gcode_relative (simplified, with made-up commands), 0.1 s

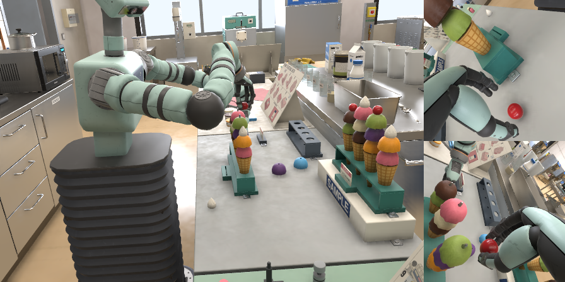R 446 -56 1083, 0 0 -100, 71 70 0, 18, tips 12 22 104, 17 53 106, 3 53 105. L 472 240 857, 0 0 -100, 1 100 0, 58, tips 13 -4 104, 18 -75 106, 3 -75 106. Base. Camera 317 -1215 1398, 1 94 -35, 100 -3 -6

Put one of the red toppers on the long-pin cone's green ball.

T1 G91 G1 X-2.5 Y2.9 Z-2.7 A0.0 B0.0 C0.0 S4.0
T2 G91 G1 X0.0 Y0.0 Z0.0 A0.0 B0.0 C0.0 S56.0
T2 M100 (thumb) -0.1 -2.9 0.0
T2 M100 (index) 0.0 0.9 0.0
T2 M100 (middle) 0.0 2.6 0.0
